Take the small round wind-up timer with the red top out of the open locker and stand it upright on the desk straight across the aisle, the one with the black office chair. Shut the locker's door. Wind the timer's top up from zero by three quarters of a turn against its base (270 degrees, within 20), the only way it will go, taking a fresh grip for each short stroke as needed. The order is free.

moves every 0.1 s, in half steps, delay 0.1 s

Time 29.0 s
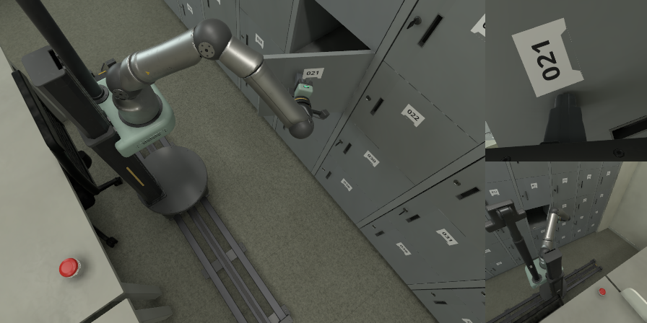C567 R546714433507518598478596484000e478646404

R507500585499496502500
R514500581
R520500576
R522500569
R524500563
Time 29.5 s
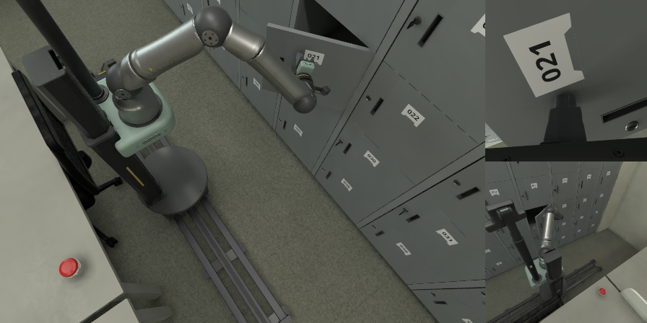C567 R550714454505519598477596483000e478646413

R526500555501502498500
R527500551
R529500546500504500500
R528500541500504500500e507512525
R527498537501504498500
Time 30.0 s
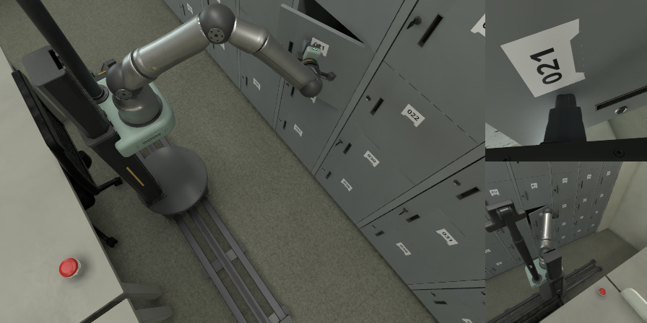C567 R557714468507518598477596484000e481649419

R528502533
R525500528500504500500
R524500525500504500500
R523500523500504500500
R522500519500504500500
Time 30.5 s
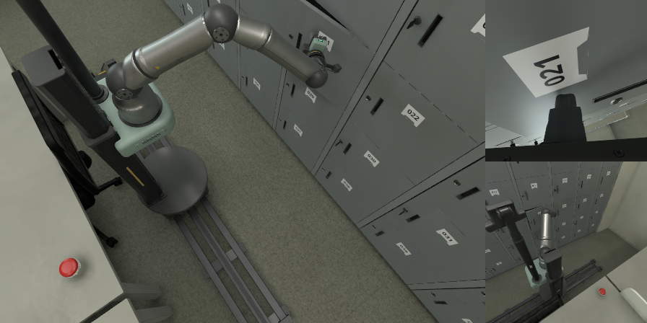C567 R564714476510518598477596484000e483653422

R520498518
R518500516501502498500
R517502513
R512500510500502500500
hold
